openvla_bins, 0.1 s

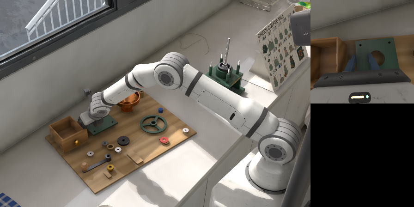R -282 85 1768, -35 39 85, 77 -39 50, 37. Base. Camera 1233, 2 -77 -64

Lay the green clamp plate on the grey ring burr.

128 128 128 128 128 128 0 128 128 128
